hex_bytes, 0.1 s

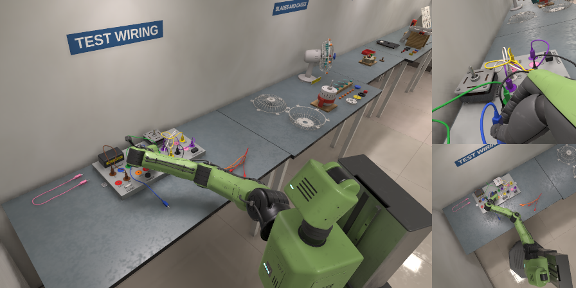R -264 882 1050, -48 68 56, 80 7 59, 0, tips 20 36 124, 16 58 125, 7 45 62, -10 44 55. Base. Camera 957, 5 61 79, 100 -9 0

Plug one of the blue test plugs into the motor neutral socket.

800800800800800800FFF800800800800800800800800800800800800800800800
